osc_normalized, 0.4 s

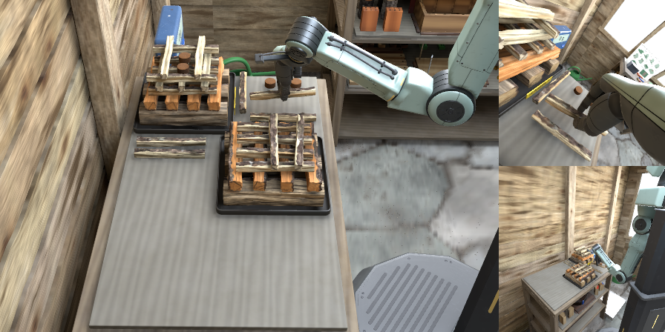R 535 70 77, 0 0 -100, 66 -75 0, 4, tips 19 39 149, 21 71 150, 8 53 78, -13 50 70. Base. Camera -137 1154 1015, 42 -59 -69, -81 -59 1

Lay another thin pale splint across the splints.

[-0.062, 0.225, 0.310, 0.004, -0.001, 0.446, 1.00, 0.000, 0.000, 0.000, 0.000, 0.000, 0.000, 0.000, 0.006, -0.005, 0.000, 0.007, -0.007, 0.000, 0.000, 0.000]
